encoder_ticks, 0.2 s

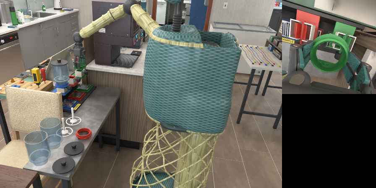R joints 128 51 19 84 -60 -55 17, 777 -594 261, 3 -3 -100, -13 -99 3, 85. Torso joints 728. Base. Camera 126 1157 952, 6 -88 -46, -99 -10 4
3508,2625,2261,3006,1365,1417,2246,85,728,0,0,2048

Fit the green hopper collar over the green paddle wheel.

3471,2629,2278,2937,1376,1411,2181,75,728,0,0,2048
